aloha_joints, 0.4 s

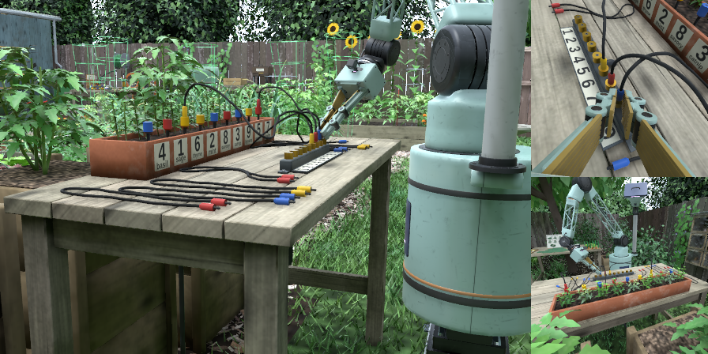R joints 64 39 123 -135 -58 18, 429 -359 74, 37 62 -70, 86 -50 1, 11. Torso joints 33. Camera 20 1204 228, 35 -92 -18, -93 -36 1
[1.119, 0.672, 2.147, -2.354, -1.006, 0.309, 0.06, 0.033]

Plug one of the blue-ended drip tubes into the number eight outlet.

[1.103, 0.679, 2.160, -2.352, -0.953, 0.311, 0.00, 0.032]
